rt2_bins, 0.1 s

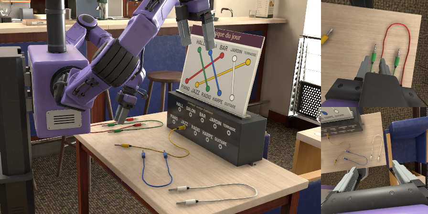R 398 -366 481, 25 3 -97, 25 -97 4, 94. L 326 237 55, -35 -4 -94, -12 99 0, 30. Base. Camera -89 -1396 644, 33 90 -30, 94 -34 3

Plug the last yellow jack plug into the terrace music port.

0 128 128 128 128 128 128 0 128 128 124 128 128 127 175 128 128 128
